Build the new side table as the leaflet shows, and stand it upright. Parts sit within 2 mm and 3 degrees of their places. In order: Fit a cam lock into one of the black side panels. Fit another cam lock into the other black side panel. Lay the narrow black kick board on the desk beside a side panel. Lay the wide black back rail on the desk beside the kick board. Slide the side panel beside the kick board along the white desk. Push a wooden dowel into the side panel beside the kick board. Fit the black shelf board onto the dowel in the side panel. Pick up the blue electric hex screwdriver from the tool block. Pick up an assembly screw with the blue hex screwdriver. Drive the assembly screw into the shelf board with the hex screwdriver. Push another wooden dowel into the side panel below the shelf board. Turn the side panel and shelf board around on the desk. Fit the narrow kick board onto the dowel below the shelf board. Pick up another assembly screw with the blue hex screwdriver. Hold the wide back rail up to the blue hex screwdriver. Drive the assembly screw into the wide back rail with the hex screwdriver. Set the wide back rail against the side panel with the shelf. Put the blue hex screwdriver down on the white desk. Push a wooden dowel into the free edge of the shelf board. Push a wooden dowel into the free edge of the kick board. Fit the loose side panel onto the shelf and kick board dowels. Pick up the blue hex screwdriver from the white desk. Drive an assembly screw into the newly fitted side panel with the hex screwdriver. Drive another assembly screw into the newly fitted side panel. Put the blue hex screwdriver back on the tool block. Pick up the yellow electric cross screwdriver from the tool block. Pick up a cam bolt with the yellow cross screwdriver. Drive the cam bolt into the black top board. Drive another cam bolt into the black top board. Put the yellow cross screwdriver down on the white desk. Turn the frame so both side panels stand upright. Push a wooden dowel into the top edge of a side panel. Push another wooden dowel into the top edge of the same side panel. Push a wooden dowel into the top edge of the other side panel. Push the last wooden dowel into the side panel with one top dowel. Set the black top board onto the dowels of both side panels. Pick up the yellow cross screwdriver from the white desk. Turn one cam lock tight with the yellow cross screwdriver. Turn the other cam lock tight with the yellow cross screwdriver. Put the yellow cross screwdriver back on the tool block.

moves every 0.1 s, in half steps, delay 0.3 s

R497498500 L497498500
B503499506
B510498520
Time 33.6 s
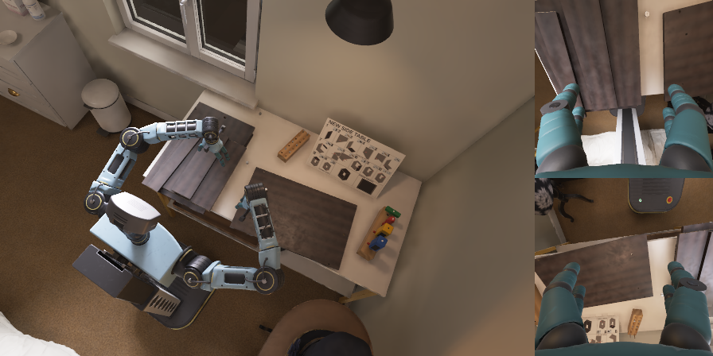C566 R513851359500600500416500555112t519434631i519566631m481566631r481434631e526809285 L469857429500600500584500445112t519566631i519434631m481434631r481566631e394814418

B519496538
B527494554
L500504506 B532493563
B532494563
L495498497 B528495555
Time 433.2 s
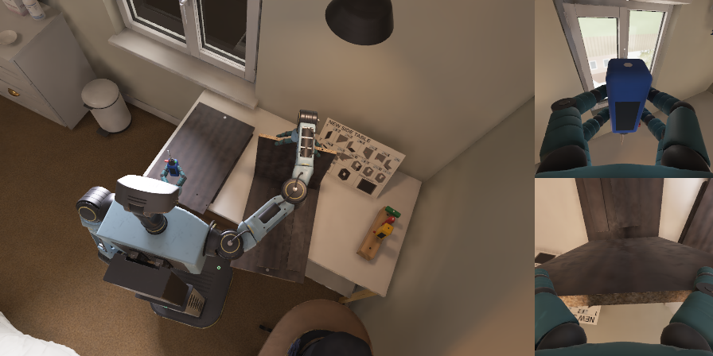C566 R562833429500600499404500528112t519405612i519593614m481594613r481406613e546783354 L423877418501474597400502502034t518527631i519477629m481476629r481527632e381852314

Rr500495495
Ri500503497r500494494
Rr500493493
R491496502501512502500r500493493
R487496500
R487490500501510502500r500493493
R489478499i500504496
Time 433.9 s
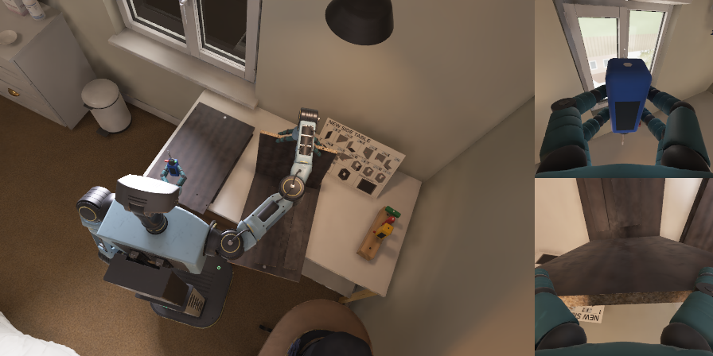C566 R563833430501600500405501532112t519405612i519594613m481594613r481408615e544783356 L423877418501474597400502502034t519527631i519477629m481476629r481527632e381852314

R490460501
R492440499i500506494
R492428499i500507493r500497497
R494432500i500507492
R494452500i500503497r500502502
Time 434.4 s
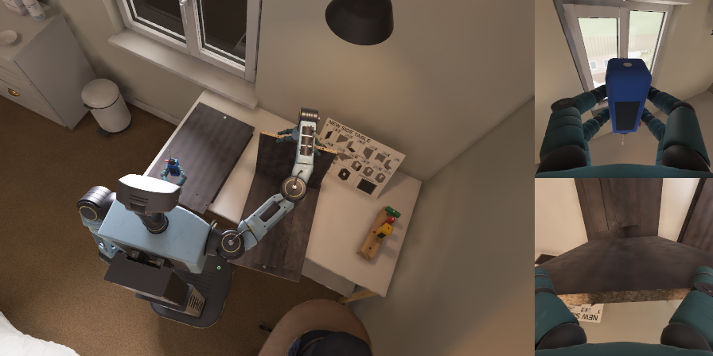C566 R562832430500600500405500532112t519405612i519592616m481594613r481403611e545782355 L423877419501474597400502502034t519527631i519477629m481476629r481527632e380852314

Ri500500499r500504504
R497488497i500501499r500504504
hold
hold
Ri500501499
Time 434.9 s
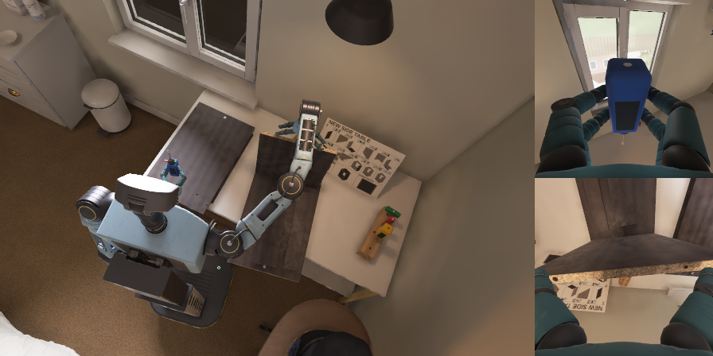C566 R561820430500600500407500536112t519405612i519595613m481594613r481403611e543778357 L423877419501474597400502502034t519527631i519477629m481476629r481527632e380852314

hold
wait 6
R485484479503508503500t500512508i500488508m500488508r500512508e520488478
R474472459504516507500t500514509i500487509m500487509r500513509
R466460435506528510500t500513508i500487508m500487508r500513508
R466458419506536513500t500512508i500489507m500488508r500512508
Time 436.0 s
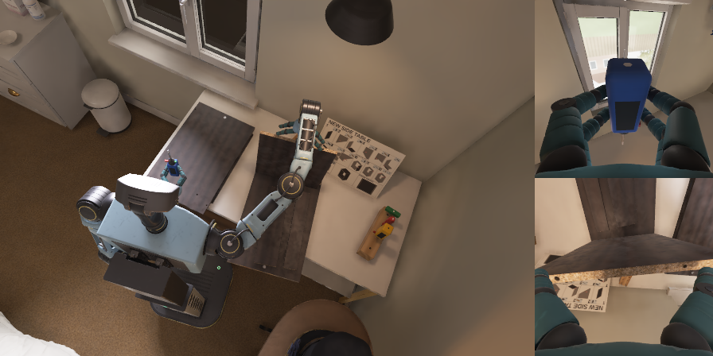C566 R561820430500600500407500536112t519405612i519594613m481594613r481406613e542778357 L423877418501474597400502502034t519527631i519477629m481476629r481527632e380852314

R471462409506542516500t500512508i500490506m500489507r500511507
R481472409504544517500t500512507i500487508m500487508r500513508
R491486411503546519500t500513505i500487506m500487506r500513506
R502498415501546517500t500512503i500488504m500487504r500512504
R512508417499546517500t500512501i500489502m500489502r500511502
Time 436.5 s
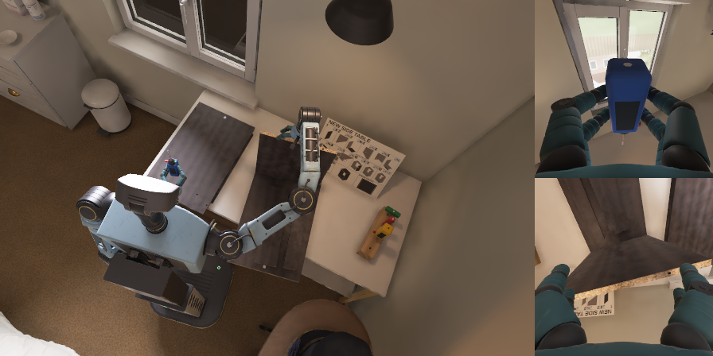C566 R556813419494600505415493552112t519426626i519576625m481576625r481424625e553776342 L423877418501474597400502502034t519527631i519477629m481476629r481527632e380852314

R521518422499546517500t500512500i500487501m500487501r500513501
R526528426496548517500t500504500i500488500m500489500r500512500
R532538432494548515500t500504500i500496500m500496500r500504500
R534544435493548514500i500496500m500496500r500504500
R537548438495548512500t500506500i500493501m500493501r500507501
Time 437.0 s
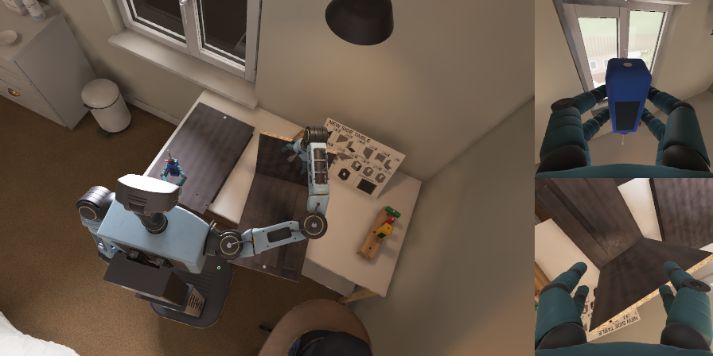C566 R557813402486598510438483576096t519446631i519558631m481558631r481442631e560780323 L423877418501474597400502502034t519527631i519477629m481476629r481527632e380852314

R538552442493546511500t500519500i500471499m500471499r500529499
R540556445492546509500t500506500i500491500m500491500r500510500
R540560448489546509500t500494500i500507499m500507499r500493499
R540564451489548509500t500489499
R538566452491548508500
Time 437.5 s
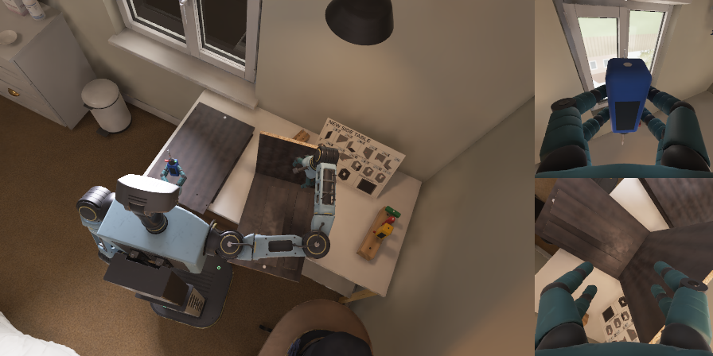C566 R564822390480597513469481593071t519456632i519543632m481543632r481457632e562785309 L423877418501474597400502502034t519527631i519477629m481476629r481527632e380852314

R537566454490548506500
R534568456490548503500
R533568459490548503500
R530570461490548503500
R529570463488548502500
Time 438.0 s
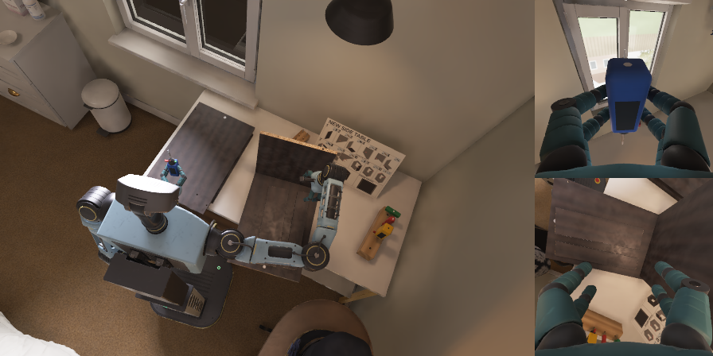C566 R573836380478597513502487599083t519450631i519549631m481549631r481451631e561789300 L423877418501474597400502502034t519527631i519477629m481476629r481527632e380852314

R524570464488548502500
R523570465488548502500
R519570466488548502500
R516568466489548499500
R513568468489546499500
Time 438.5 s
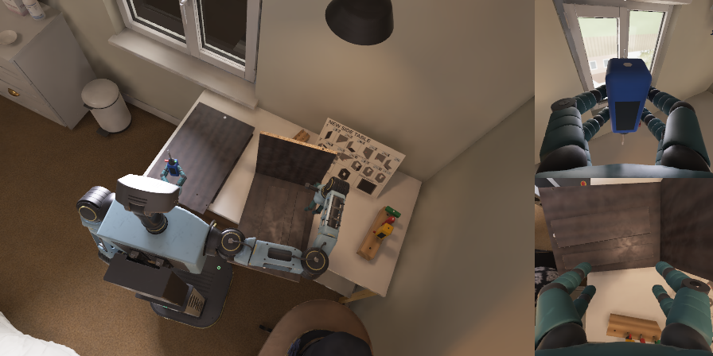C566 R579850372480597512536495593084t519450631i519550631m481550631r481450631e561790295 L423877418501474597400502502034t519527631i519477629m481476629r481527632e380852314

R508568470490546498500
R504568471490548498500
R502568472490548498500
R498566473490548498500
R495566473490548498500
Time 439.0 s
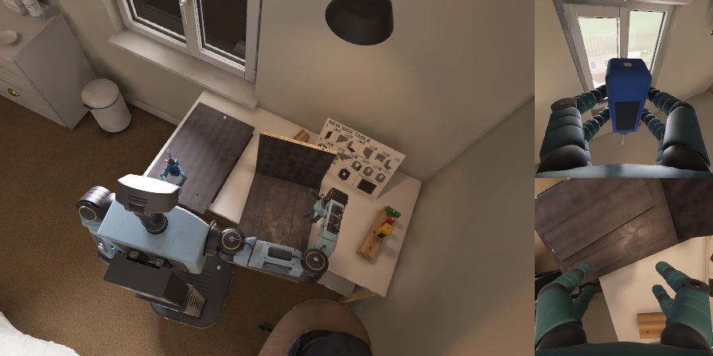C566 R583865366484598510565503576084t519450631i519550631m481550631r481450631e560791294 L423877418501474597400502502034t519527631i519477629m481476629r481527632e380852314

R491564474491548495500
R487564475491548495500
R481562474491548495500
R479562475492548496500
R475560477493548495500
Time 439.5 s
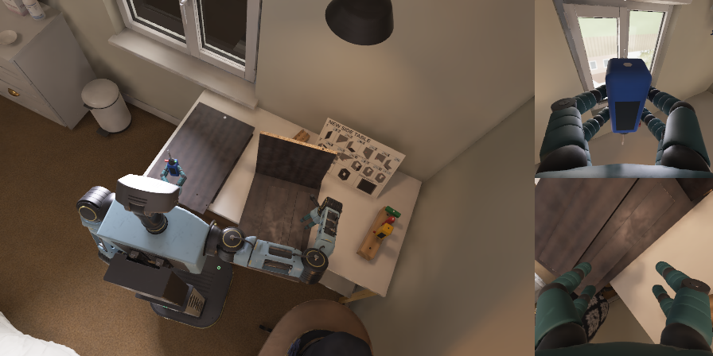C566 R584879361488599508587506549084t519450631i519550631m481550631r481450631e560792294 L423877418501474597400502502034t519527631i519477629m481476629r481527632e380852314

R469560476492548494500
R464558478492548494500
R461556478492546494500
R456554479495546494500
R456550479495544494500
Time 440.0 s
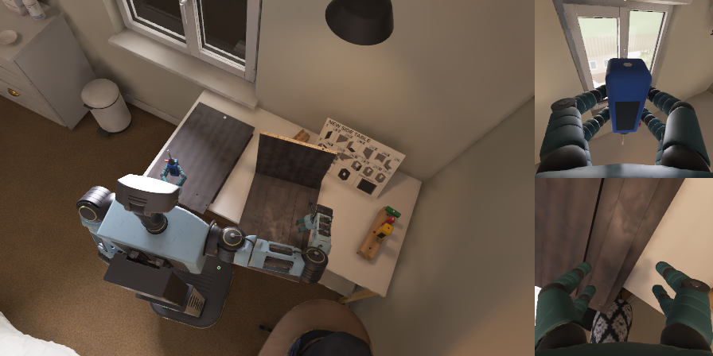C566 R580893356494600505599505516084t519450631i519550631m481550631r481450631e560793295 L423877418501474597400502502034t519527631i519477629m481476629r481527632e381852314

R462546482496536495500
R471544488497526497500
R481546493499516498500
R489546496
R494534500e504508530
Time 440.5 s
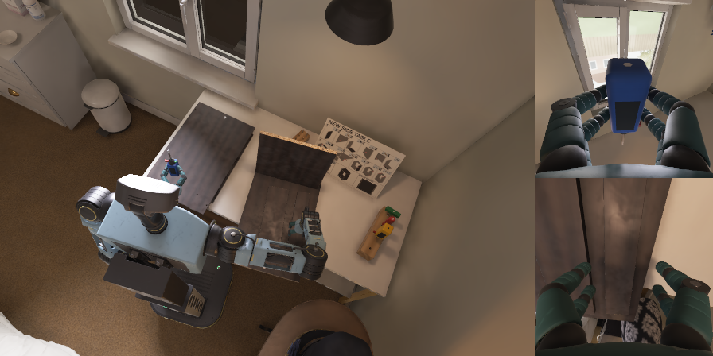C566 R572904352499600501599501484084t519450631i519550631m481550631r481450631e561795298 L423877418501474597400502502034t519527631i519477629m481476629r481527632e381852314

Re501504517
hold
hold
hold
hold
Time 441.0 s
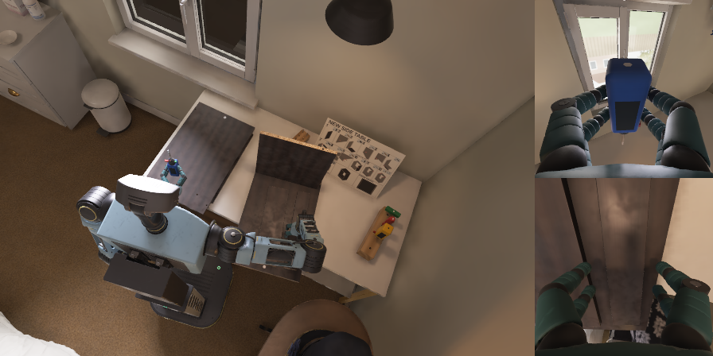C566 R570912351500600500597500477084t519450631i519550631m481550631r481450631e561798303 L423877418501474597400502502034t519527631i519477629m481476629r481527632e381852314

R499498498
hold
R500498497
hold
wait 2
R499512496500498500500
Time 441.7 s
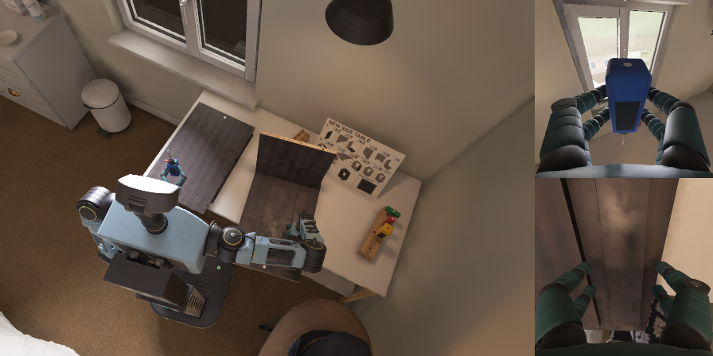C566 R570912351500600500597500477084t519450631i519550631m481550631r481450631e561798303 L423877418501474597400502502034t519527631i519477629m481476629r481527632e380852314

R500526494
R499536493499496498500
R499536493
R498530494
R499526496
R497522500
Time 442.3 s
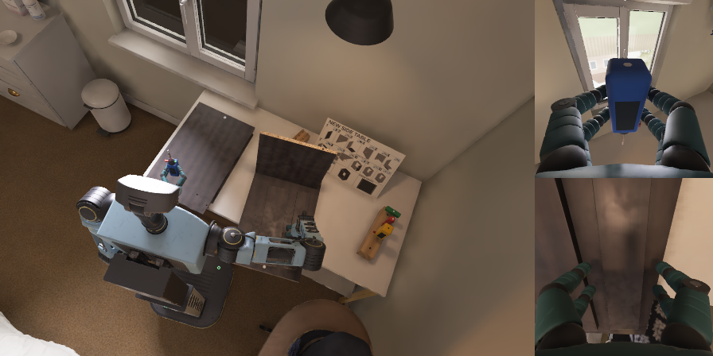C566 R571916350500600500598500478084t519450631i519550631m481550631r481450631e561799306 L423877418501474597400502502034t519527631i519477629m481476629r481527632e380852314

R499520498
hold
hold
hold
hold
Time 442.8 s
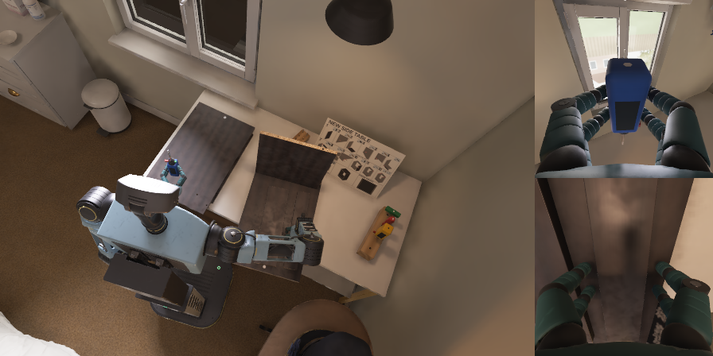C566 R570922350500600499598500479084t519450631i519550631m481550631r481450631e561802310 L423877418501474597400502502034t519527631i519477629m481476629r481527632e380852314

Rt500506501i500496500m500496500r500504500
hold
Rt500505500i500496500m500496500r500504500
Rt500504500i500496500m500496500r500504500
Rt500504500i500496500m500496500r500504500
Rt500505500i500496500m500496500r500504500
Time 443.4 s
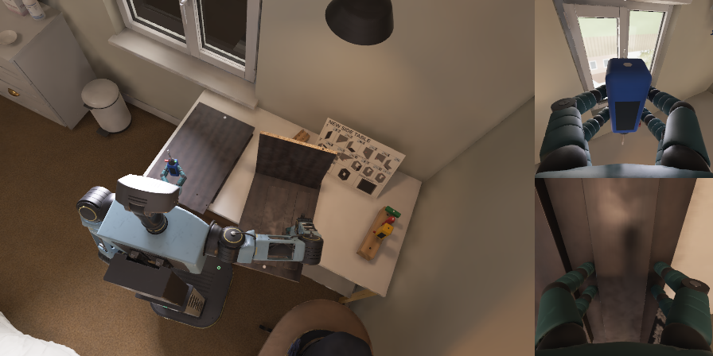C566 R571923350500600500598500479076t519455632i519547631m481547631r481453631e561803310 L423877418501474597400502502034t519527631i519477629m481476629r481527632e380852314

Rt500499500i500496500m500496500r500504500 Lt499459479i501551454m501551455r501444460
Rt500498500i500495500m500496500r500505500 Li501551454m501551455r501444460
Rm500496500 Li501551454m501551455r501444460
Ri500495500m500495500r500505500 Li501551454m501551455r501444460
Ri500499500m500499500r500501500 Li501551454m501551455r501444460
Rt500512499i500483498m500483498r500518498 Li501551454m501551455r501444460
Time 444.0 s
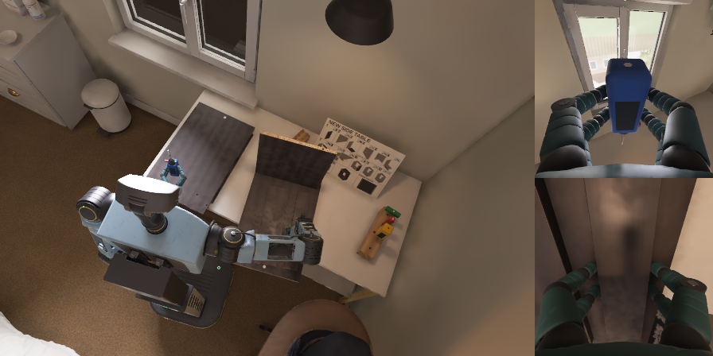C566 R571923350500600500598500479067t519457631i519541631m481541631r481459631e561803310 L423877418501474597400502502034t518527631i519477629m481476629r481527632e380852314

Rt500528495i500460488m500460488r500541488
Rt500541486i500442470m500442470r500559470
Rt500543484i500439464m500439464r500562464
hold
R497498500r500561465
hold
